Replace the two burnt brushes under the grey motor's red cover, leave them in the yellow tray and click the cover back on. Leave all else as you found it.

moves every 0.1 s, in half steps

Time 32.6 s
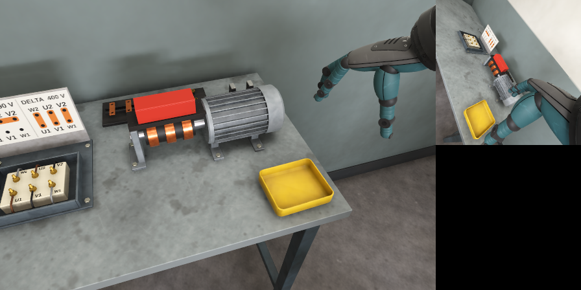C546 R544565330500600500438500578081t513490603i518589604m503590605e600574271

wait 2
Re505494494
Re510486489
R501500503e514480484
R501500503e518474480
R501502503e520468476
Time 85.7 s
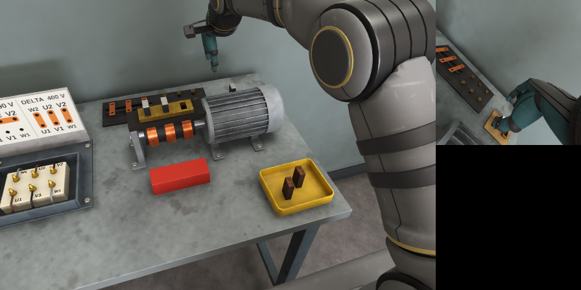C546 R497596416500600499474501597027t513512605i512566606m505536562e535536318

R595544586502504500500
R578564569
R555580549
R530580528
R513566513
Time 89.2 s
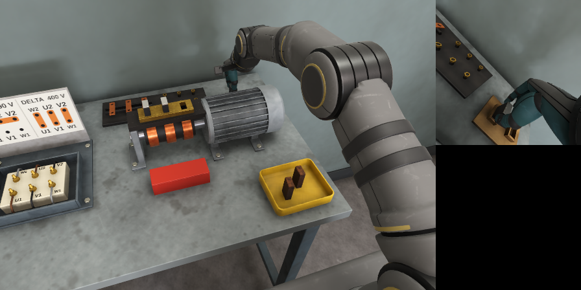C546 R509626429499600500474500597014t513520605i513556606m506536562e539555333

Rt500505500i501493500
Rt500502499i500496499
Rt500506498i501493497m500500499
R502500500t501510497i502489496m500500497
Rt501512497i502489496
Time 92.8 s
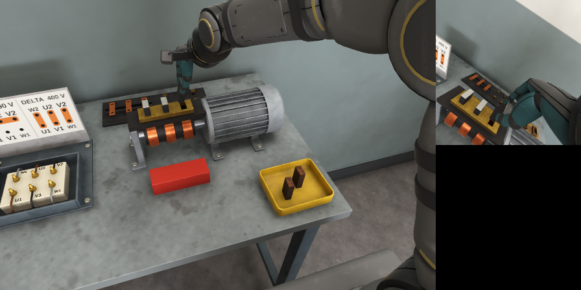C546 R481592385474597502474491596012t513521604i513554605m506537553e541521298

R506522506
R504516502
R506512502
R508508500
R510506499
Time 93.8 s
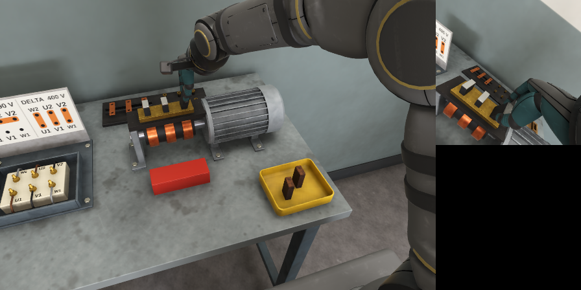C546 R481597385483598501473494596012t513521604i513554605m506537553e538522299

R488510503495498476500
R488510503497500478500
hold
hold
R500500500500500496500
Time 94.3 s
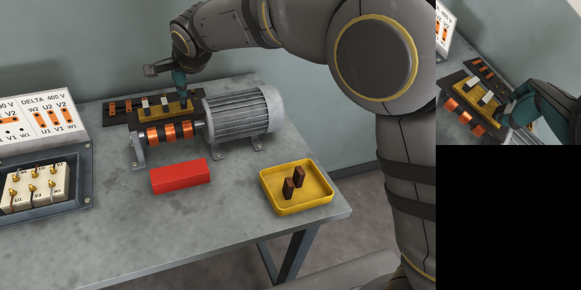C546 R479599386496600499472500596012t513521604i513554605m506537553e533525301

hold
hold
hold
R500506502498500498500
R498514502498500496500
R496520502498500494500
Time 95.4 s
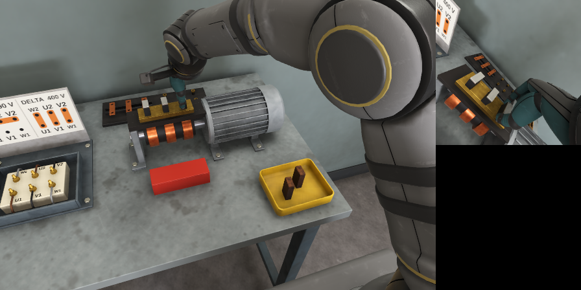C546 R479603386501600498472502596012t513521604i513554605m506537553e530526302

R502498502t501508498i501492498
Rt500503500i500497500
R502496502t500499500i500501500
R500494500t500499500i500501500
R500482500t500498500i500502500
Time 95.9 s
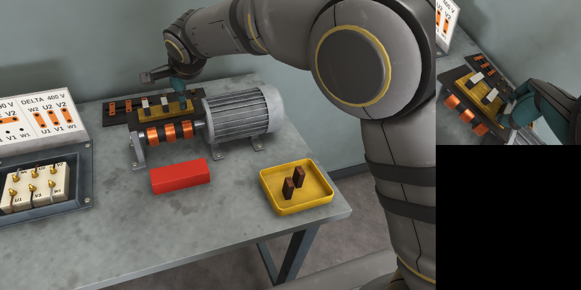C546 R479602386501600498472502596014t513520604i512556605m506537553e530526302

R500468498t500498500i500502500
R502450494t500495500i500506500m500500501
R503440484t500493500i500509500m500499505
R503448452m500499506
R503464414m500499506
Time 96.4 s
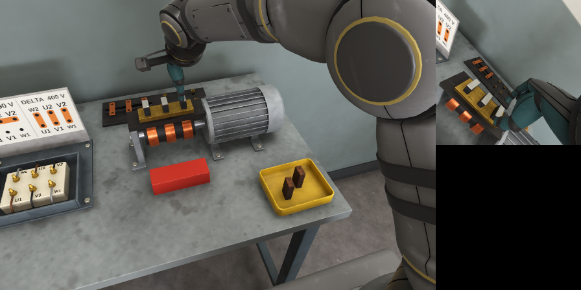C546 R479594383501600499472502596024t513514604i512564606m506536557e533524299

R505490384502500500500t500499500m500500505
R506516374
R507556390
R503592414
R504614438
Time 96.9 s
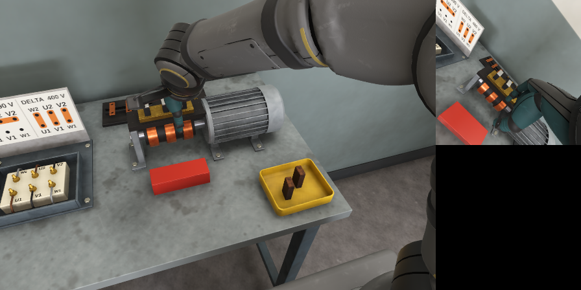C546 R480599362501600500472500596026t513512604i512566606m506536562e539518287

R503620452500500502500
R502604468
R501582482
R500550492
R502526498
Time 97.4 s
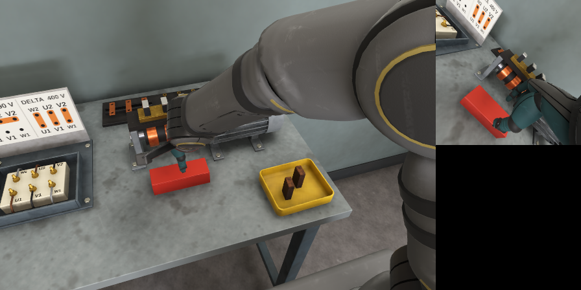C546 R480618355500600500472500596026t513512604i512566606m506536562e531521287

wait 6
R502500502
hold
hold
Rt500499500i500502500m499500501
Rt500494501i502507501m499501510
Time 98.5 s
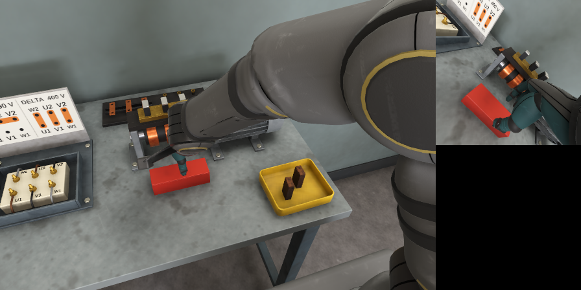C546 R480619355500600500472500596027t513512604i512567606m505536563e531521288

Rt500486501i504515501m498511529
Rt500481499i506519499m499535540
Rt500483498i505516498m500546533
Ri504509498m502539516
Rm502525502
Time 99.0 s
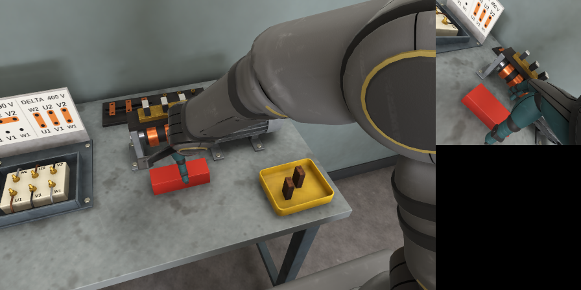C546 R480619355500600500472500596081t512490603i519588605m505581607e531521288

hold
hold
hold
R493514510t500505501i500493501m500496500
R485532515t500510501m500494500
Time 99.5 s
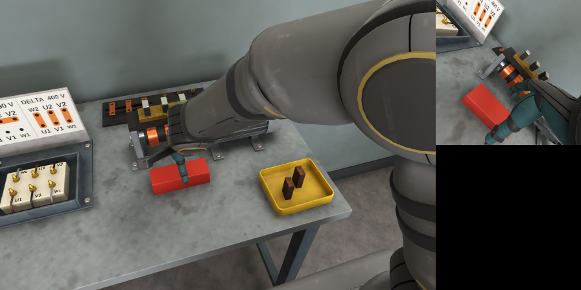C546 R479620356500600500472500596081t513492604i520585605m505587605e530521288

R483550515t500508501i500493501m500495500e457528519
R487558511t500505500i500496500m500495500e451532515
R494556506500502500500t500501500i500499500m500499500
R500550502t500505500i500498500m500498500
R500534502t500501500m500498500
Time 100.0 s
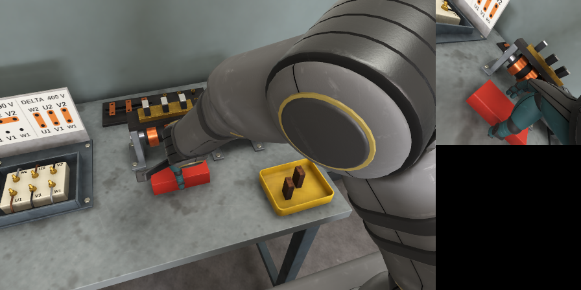C546 R477631357500600500473500596067t513501605i520580605m505582605e521527290

R502518502500500500500t500503500
Rt500498500m500498500
hold
hold
Rt500505500i500496500m500495500
Rt500505500
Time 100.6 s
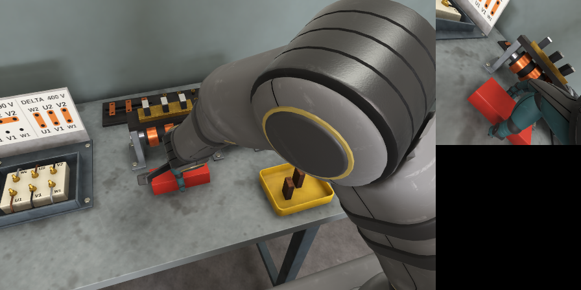C546 R477632358500600500473500596063t513502605i520577605m505577605e519528290

Rt500505500i500496500m500495500
Rt500505500i500496500m500495500
Rt500505500i500496500m500495500
Ri500496500m500495500
Rt500504500i500496500m500495500
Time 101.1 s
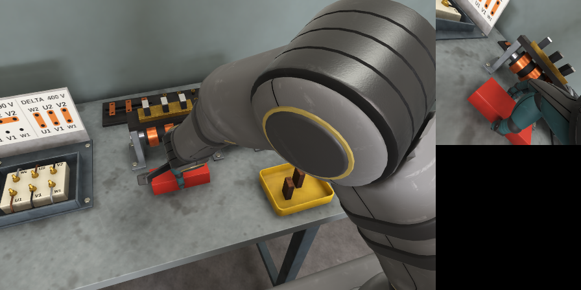C546 R477632358500600500473500596050t513508605i520571605m505570605e519528290

Rt500504500i500496500m500495500
Rt500504500i500495500m500495500
Rt500504500i500495500m500495500
Rt500499500i500495500m500499500
Ri500495500
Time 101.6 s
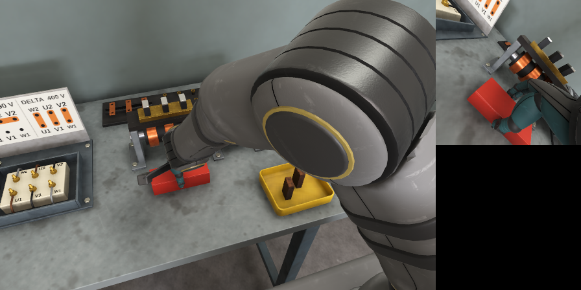C546 R477632358500600500473500596043t513510605i520565606m505566606e519528290

Rt501514498i500495499m500493498
Rt502529494i499489498m500486496
Rt504540487i499484496m499482494
Rt503537488i498483496
R502490500t503538487i498480495m499480493
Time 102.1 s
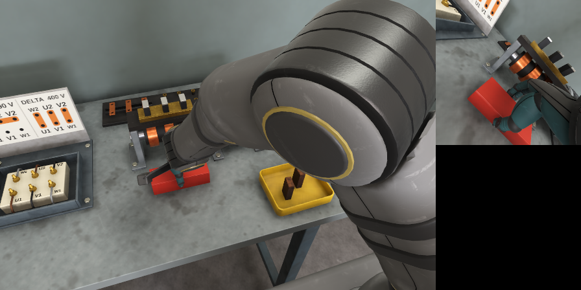C546 R477632358500600500473500596039t513513604i519564605m505564605e519528290

R502476500
R502450500
R502424502
R500396504
R500376508
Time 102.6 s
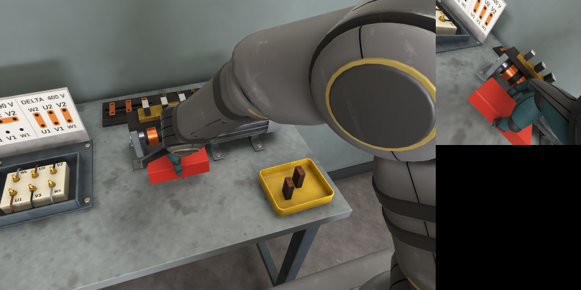C546 R477620358500600500473500596039t513513605i519564605m505564605e527523290

R497364516498500500500
R494360528496500498500
R487370549492498498500
R480386573490498497500
R474414595488498497500
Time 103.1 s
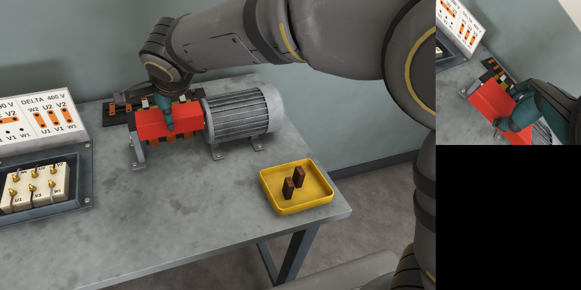C546 R475595366501600497473504596039t513513605i519564605m505564605e537520290

R469448610488498497500
R470476606488498497500
R475494589
R484498561494498500500
R492498536
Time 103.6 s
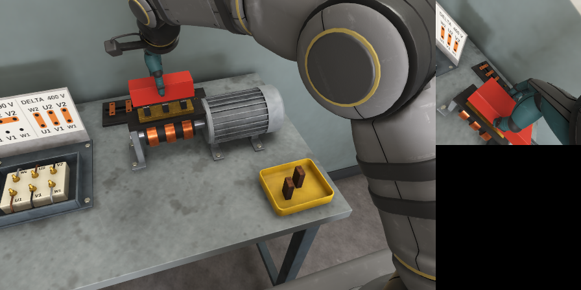C546 R469590383503599490472511595039t513513605i519564605m505564605e529529304

hold
hold
R502500502
hold
hold
R502508500
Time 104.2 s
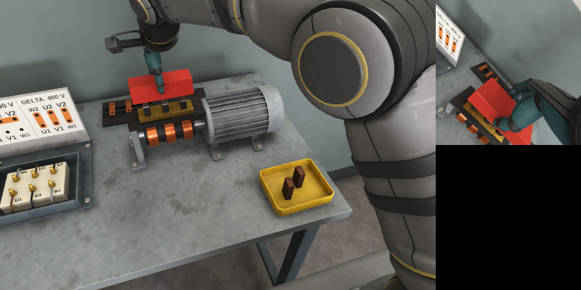C546 R469590385503599489472511595039t513513605i519564605m505564605e528530306

R502516498
R502528498
R502532498
R504534498498500502500
R504532498
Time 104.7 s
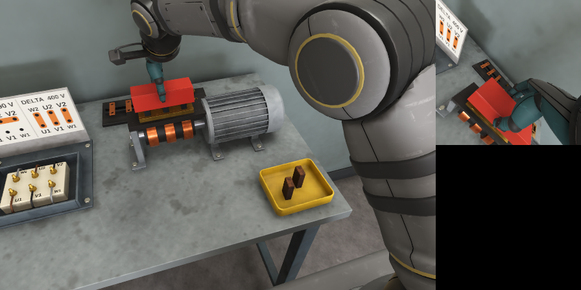C546 R469596384503599489472511595039t513513605i519564605m505564605e528530306

R502526500
R502522500
R502514498
R504510494
R504506492506500500500
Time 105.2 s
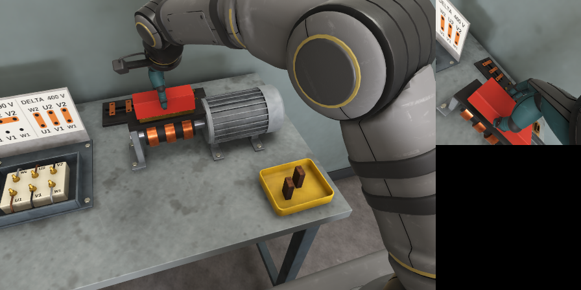C546 R469600384502599489472512595039t513513605i519564605m505564605e528531307

R504506494512500503500
R502510494516500505500
R502510496516500505500
R502508496512500505500t502538486
hold
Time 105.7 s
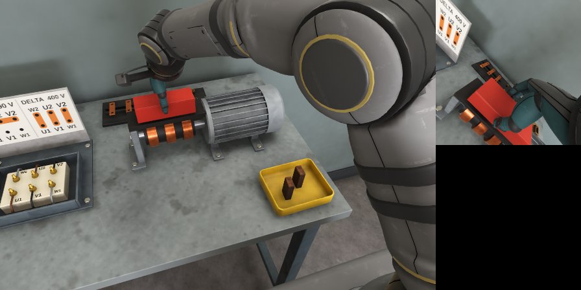C546 R470602383500600498471502596039t512513605i519564605m505564605e528529303

R502500500
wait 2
R502504500
R502510500
R502516500
R502522500
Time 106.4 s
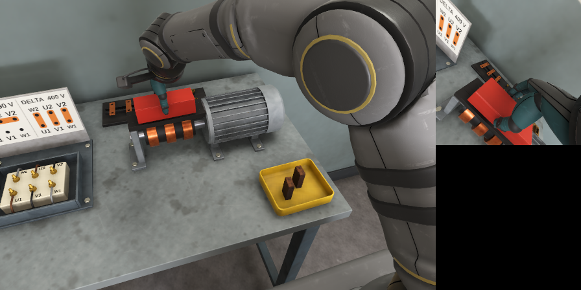C546 R470602383499600499471501596039t512513605i519564605m505564605e528528303

R502526500
R502530500
R502530500t504538486
hold
R502522500
R502514500
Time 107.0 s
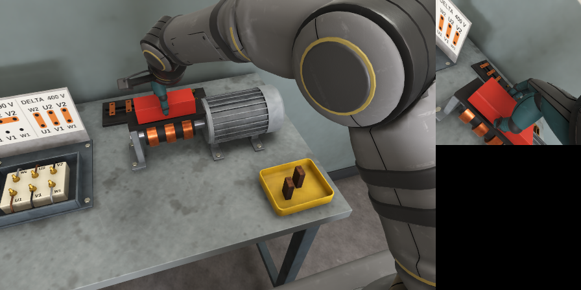C546 R470603383499600500471500596038t512513604i519564605m505564605e527529303

R502506500
R502500500
R502494500
R502488500
hold
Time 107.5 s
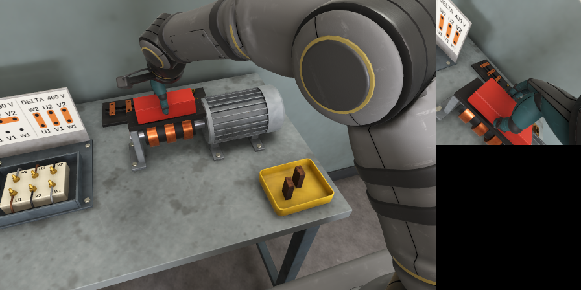C546 R470602383499600499471501596039t512513604i519564605m505564605e528528303

hold
hold
R502490500
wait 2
Rt502521496i499490498m500490497
R502488500t500501500i500500501m500499500
Rt500499500i500501500m500501500
R502488500t500499500i500502500m500502500
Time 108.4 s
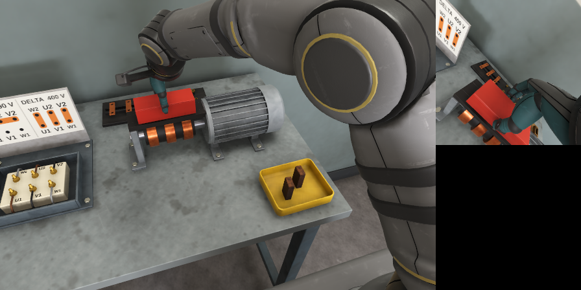C546 R470601383499600499471501596043t512510604i519565606m505565605e528528303

R502492500t500499500m500502500
R502494500t500498500i500502500m500502500
R502484500t500493499i500508500m500508500
R502470498t501490500i500513500m500513500
R504444494t501491500
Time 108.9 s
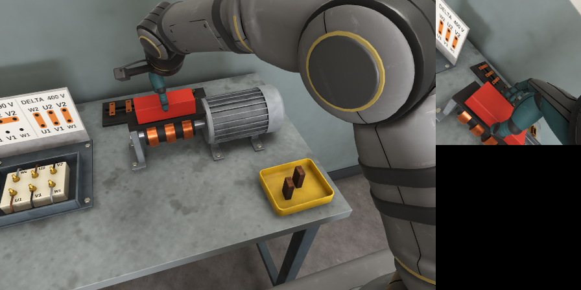C546 R470598383499600499471501596061t512502604i519576606m505576606e528528302

R507422486
R512408467t500498500m500502500
R517408449
R517424443t500501500i501500500
R515446449t500501500
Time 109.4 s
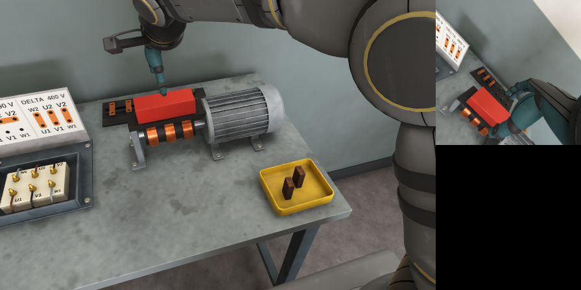C546 R472581375499600499471501596068t513499604i520579606m505580606e534522295

R512468469
R507484484
hold
hold
hold
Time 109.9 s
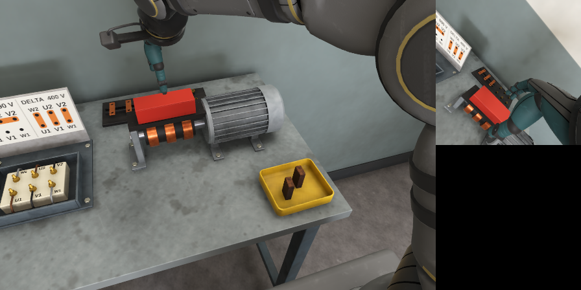C546 R473579372499600499471501596067t513500604i520579606m505580606e537520292

hold
hold
hold
hold
hold
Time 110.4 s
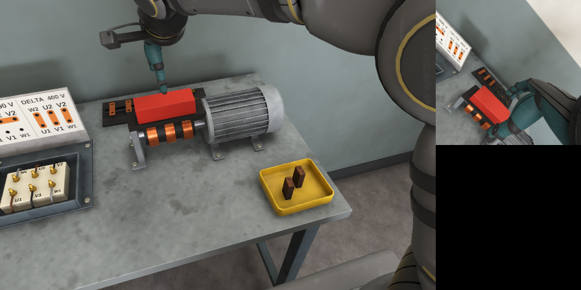C546 R473579372499600499471501596067t513500604i520579606m505580606e537520292

done
